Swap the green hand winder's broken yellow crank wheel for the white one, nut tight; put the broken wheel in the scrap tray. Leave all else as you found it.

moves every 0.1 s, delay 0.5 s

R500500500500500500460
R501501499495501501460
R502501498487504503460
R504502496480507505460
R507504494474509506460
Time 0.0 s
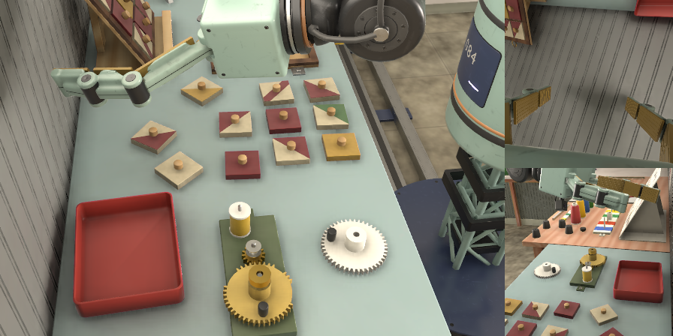C545 R451594404403518518486518403176e540461395

R510505491473511507460
R512506489474512507460
R515508485475514507460
R517510483476516506460
R520511481476517505461
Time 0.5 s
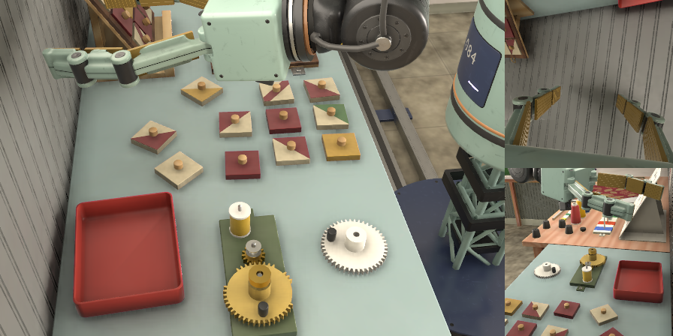C545 R453595402404517520478494403133e541462393

R521511481475518505500
R521512481473521504500
R521512480472523503500
R521512480470524502500
R521512480469525501500
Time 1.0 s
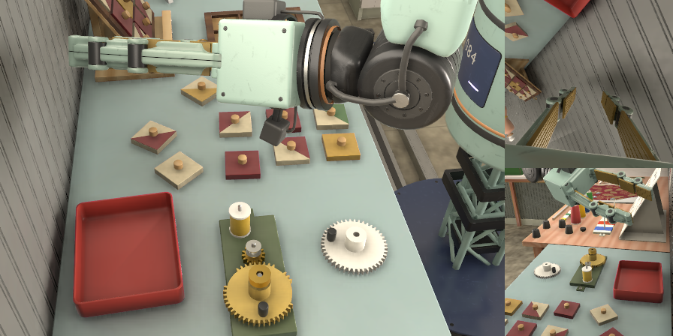C545 R460599395409519536460446426061e548467382

R521512481468527500500
R521512480466529499500
R521512480466530498500
R520511480467530497500
R520512481468531497500
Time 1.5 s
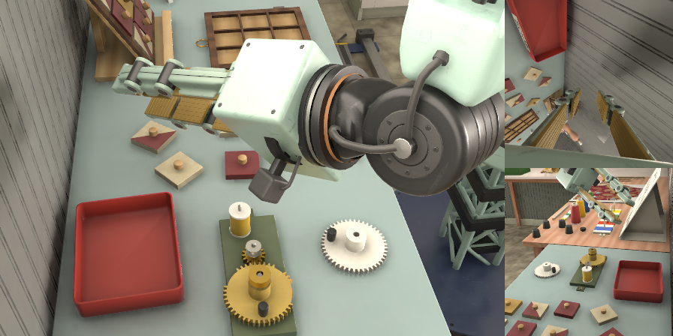C545 R473606384427537557447417485044e559467375

R520512480468532496500
R520512481470533496500
R520512481472533497500
R520514482475534497500
R518514483477535498500
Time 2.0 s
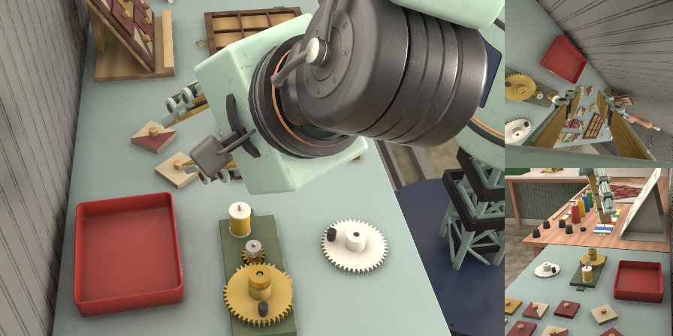C545 R485613373460572556461431561044e560458383

R515516485480536498500
R514519489483536498500
R510521492485537499500
R506521496488538499500
R503520500491539500500
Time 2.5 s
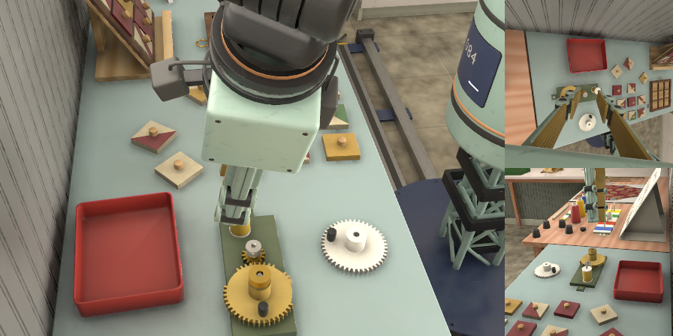C545 R496620362489595529514472595044e556451395

R501519502493539500500
R501516502495538501500
R499514502497538501500
R500512501498534501500
R500509501499527501500
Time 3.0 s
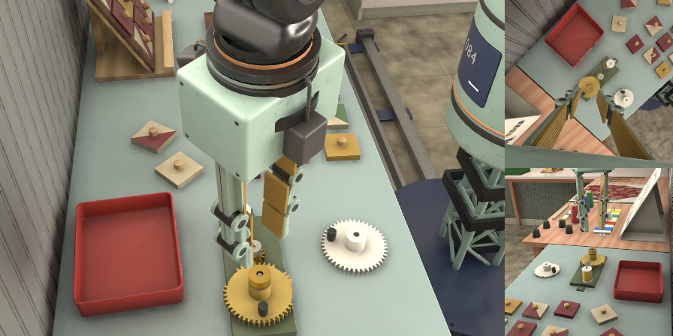C545 R502631356500600507575496566044e550450400

R501506500500518500500
R501504500500510500500
R500502500500504500500
R500500500500501500500
R500500500
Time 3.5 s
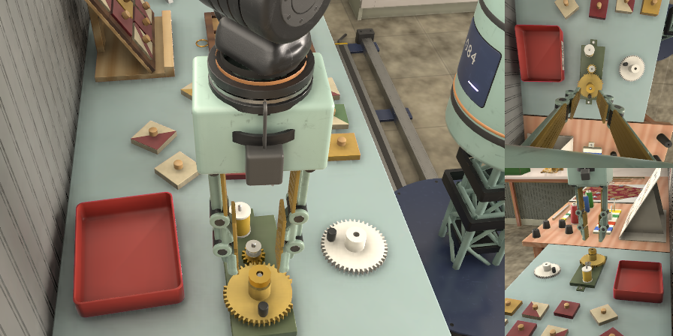C545 R502639356500600500600500503044e546453400

hold
hold
R500502501500501500500
R501505502500504500500
R501510504500507500500
R501513505500509500500
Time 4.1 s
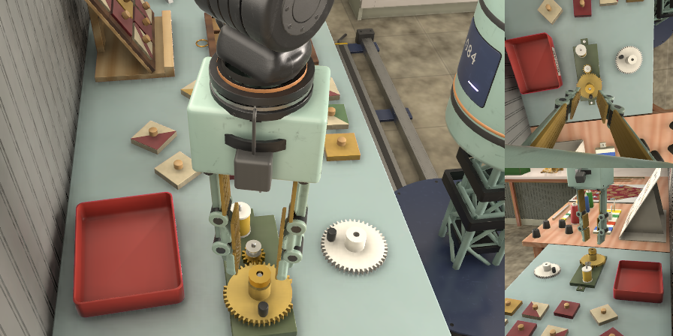C545 R502640356500600500599500488044e545454399

R501514504500508500500
R501514502500505500500
R501512501
R500509501
R500504500
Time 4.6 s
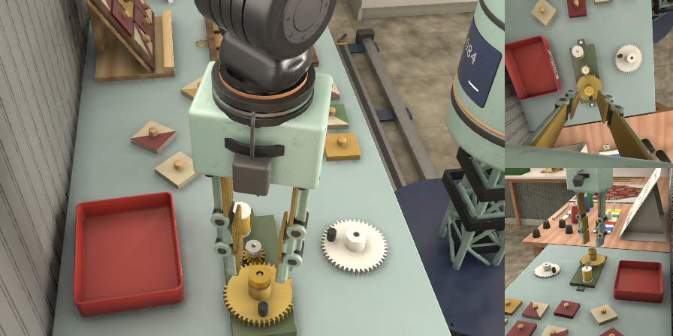C545 R503642357500600500598500482044e544455399

hold
R500500500
R500500500500500500473
hold
hold
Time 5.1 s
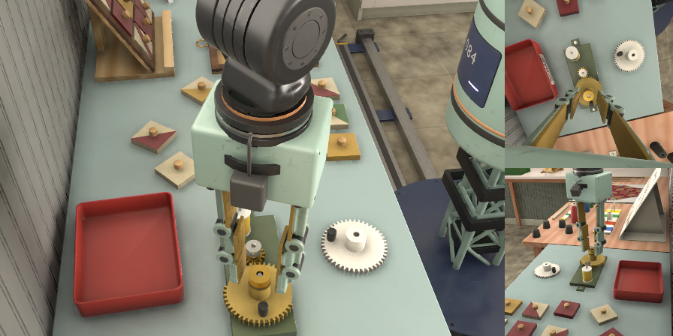C545 R503649358500600500597500474044e541460396

hold
hold
R500500500
hold
hold
R500500500500483500500
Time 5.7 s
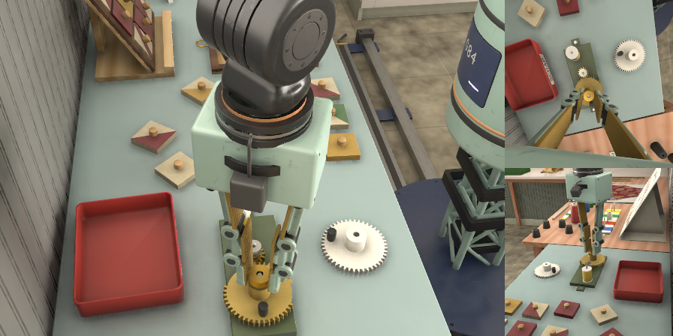C545 R503650358500600500597500475025e541460396

R500500500500466500500
R500500500500460500500
R500500500500460500500
R500500500500460500500
R500500500500460500500
R500500500500461500500
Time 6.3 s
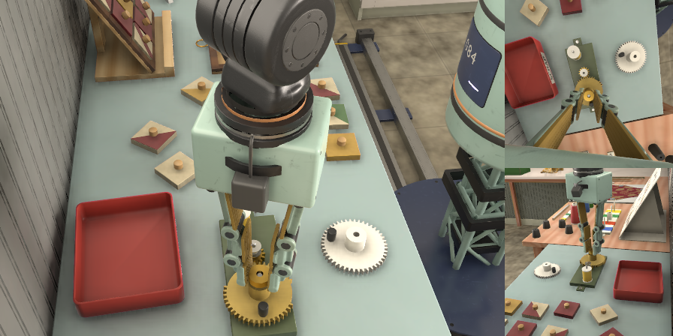C545 R503650358500600500599500484025e541460396

R500500500500461500500
R500500500500460500500
R500500500500460500500
R500500500500460500500
R500500500500460500500
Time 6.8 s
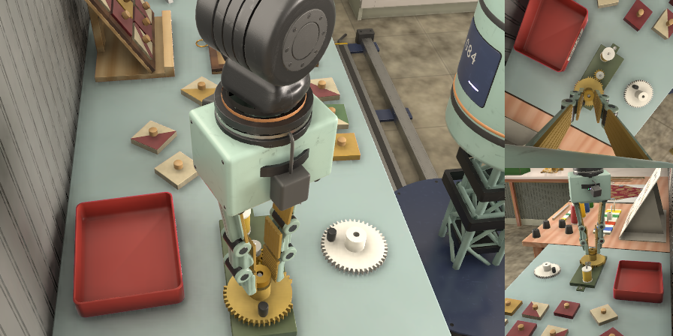C545 R503649358500600500582500557025e541460396

R500500500500461500500
R500500500500461500500
R500500500500460500500
R500500500500460500500
R500500500500460500500
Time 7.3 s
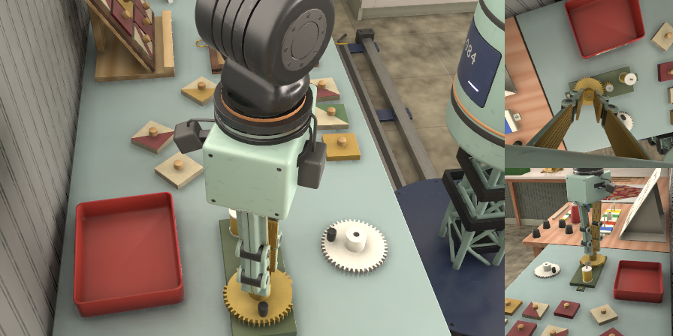C545 R503649358500600500519500598025e541460396

R500500500500461500500
R500500500500461500500
R500500500500460500500
R500500500500461500500
R500500500500461500500
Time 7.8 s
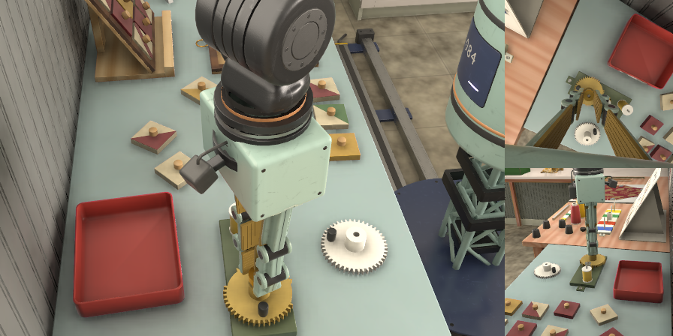C545 R503649358500600500453500588025e541460396

R500500500500460500500
R500500500500460500500
R500500500500460500500
R500500500500460500500
R500500500500461500500
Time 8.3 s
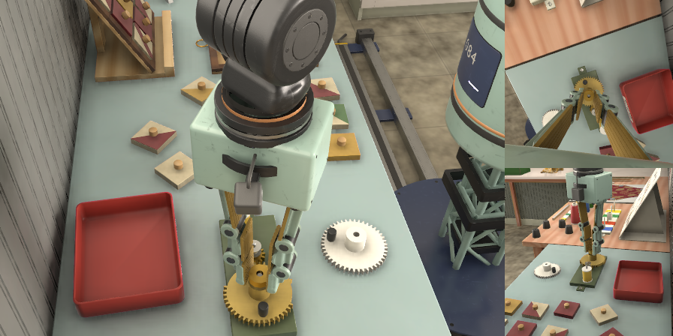C545 R503649358500600500403500524025e541460396

R500500500500461500500
R500500500500460500500
R500500500500461500500
R500500500500461500500
R500500500500460500500
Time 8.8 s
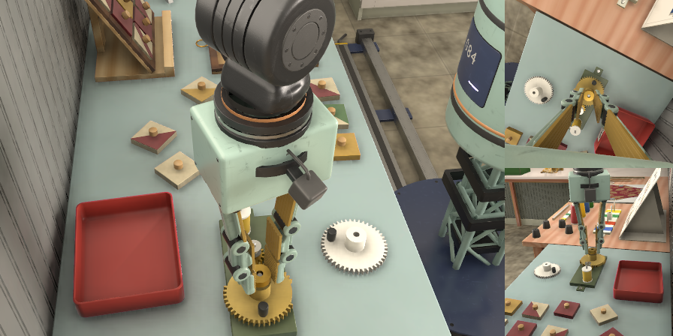C545 R503649358500600500414500450025e541460396

R500500500500460500500
R500500500500461500500
R500500500500461500500
R500500500499466500510
R500500500500480500500
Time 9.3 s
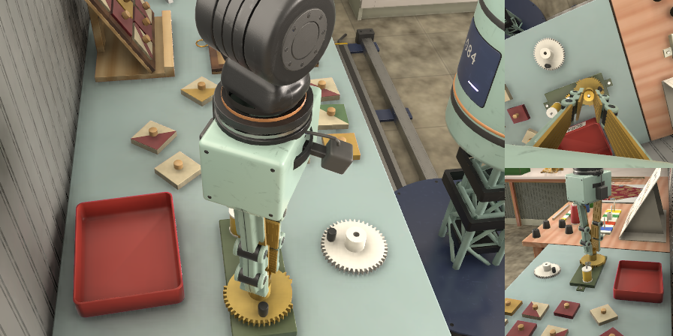C545 R503649358500600500472500404025e541460396

R500500500500492500500
hold
hold
hold
hold
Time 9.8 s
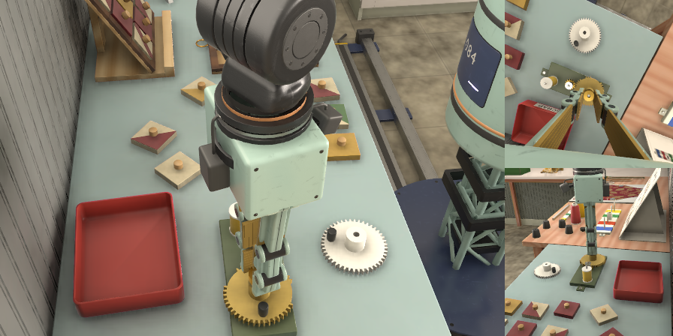C545 R503649358500600500543500410025e541460396

R500500500500518500500
R500500500500535500500
R500500500500540500500
R500500500500540500500
R500500500500540500500
R500500500500540500500
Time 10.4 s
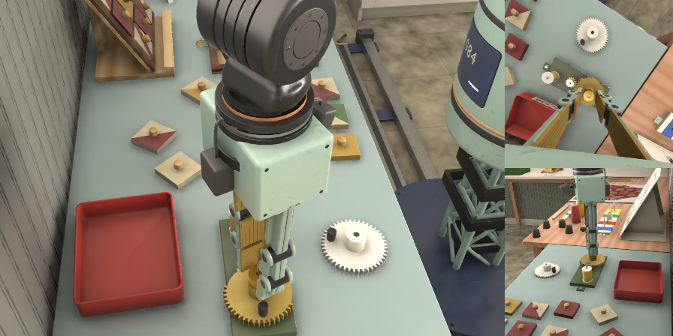C545 R503649358500600500549500413035e541460396

R500500500500540500500
R500500500500540500500
R500500500500540500500
R500500500500539500500
R500500500500540500500
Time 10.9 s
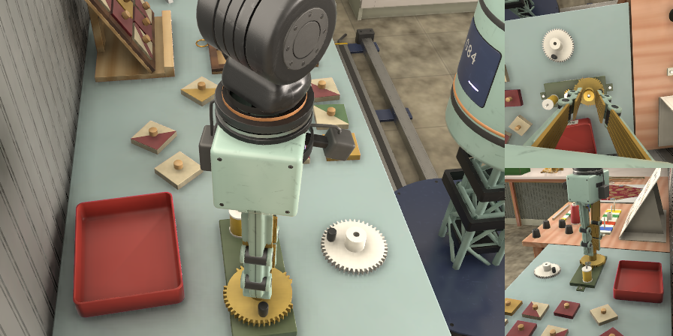C545 R503649358500600500479500402035e541460396

R500500500500540500500
R500500500500540500500
R500500500500540500500
R500500500500539500500
R500500500500540500500
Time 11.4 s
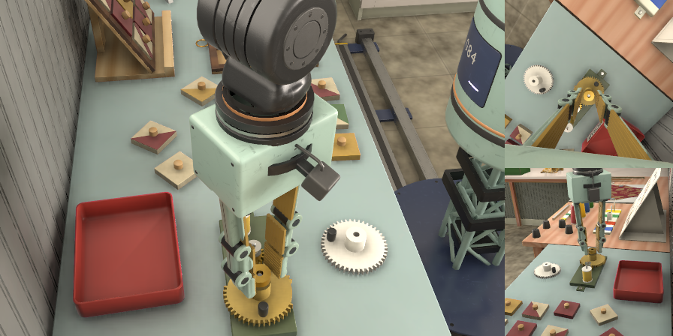C545 R503649358500600500417500444035e541460396

R500500500500540500500
R500500500500540500500
R500500500500540500500
R500500500500540500500
R500500500500539500500
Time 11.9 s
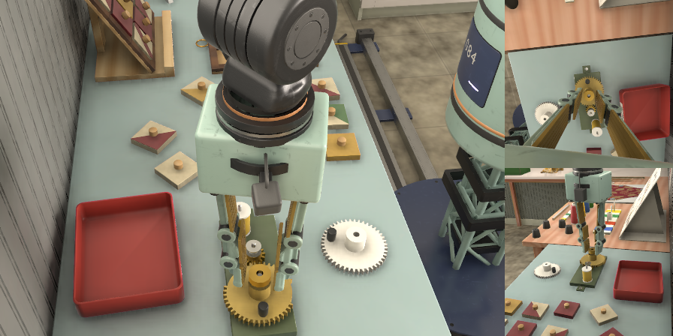C545 R503649358500600500402500518035e541460396

R500500500500539500500
R500500500500540500500
R500500500500540500500
R500500500499540500500
R500500500499540500500
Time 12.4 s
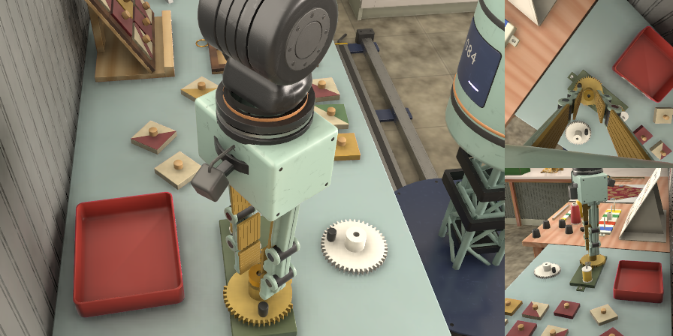C545 R503649358500600500442500582035e541460396

R500500500500540500500
R500500500500540500500
R500500500500540500500
R500500500500540500500
R500500500500540500500
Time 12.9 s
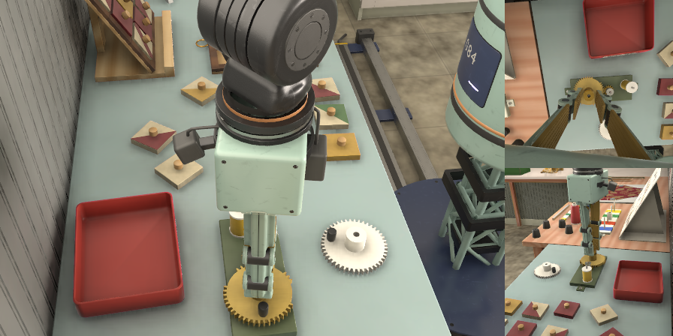C545 R503649358500600500515500599035e541460396

R500500500500540500500
R500500500500540500500
R500500500500540500500
R500500500500540500500
R500500500500534500486
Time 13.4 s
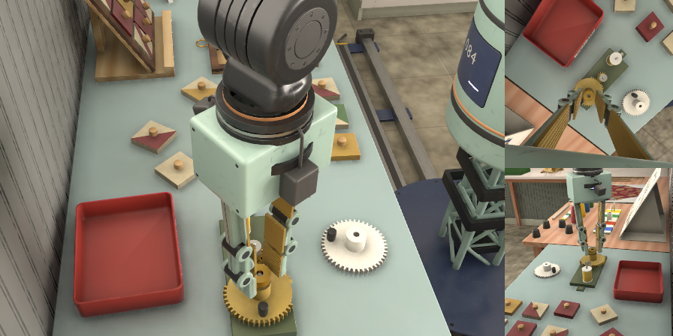C545 R503649358500600500580500560035e541460396

R500500500500519500500
R500500500500507500500
hold
hold
hold
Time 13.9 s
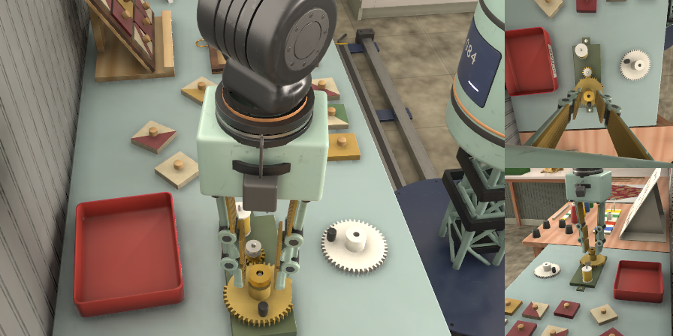C545 R503649358500600500600500495035e541460396

R500500500500500500495
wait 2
R500500500500483500500
R500500500500466500500
R500500500500460500500
R500500500500460500500
R500500500500460500500
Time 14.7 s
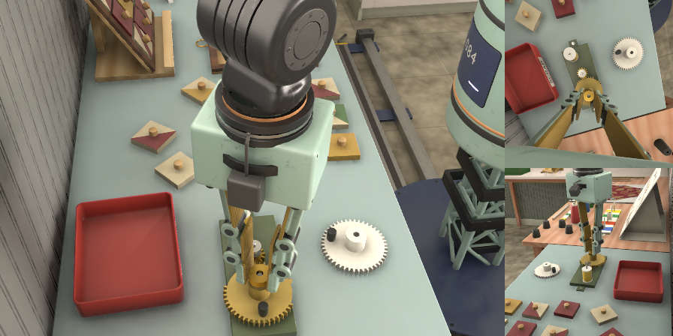C545 R503649358500600500595500469025e541460396

R500500500500460500500
R500500500500460500500
R500500500500460500500
R500500500500460500500
R500500500500460500500
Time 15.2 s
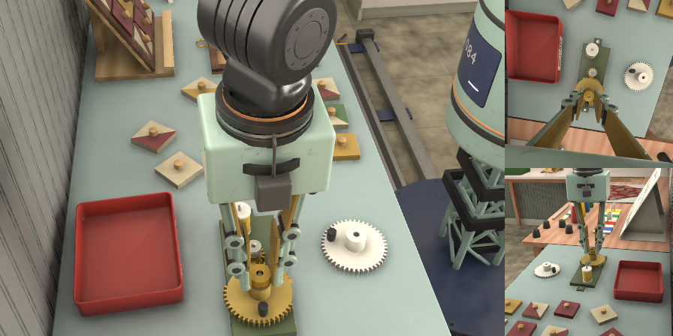C545 R503649358500600500597500525025e541460396

R501500500500460500500
R501500500500460500500
R501500500500460500500
R501500500500460500500
R501500500500460500500
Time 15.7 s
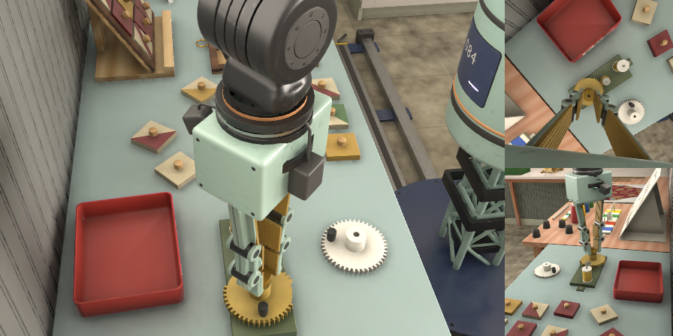C545 R503649358500600500558500581025e541460396

R501500500500460500500
R500500500500460500500
R501500500500460500500
R500500500500460500500
R501500500501460500500
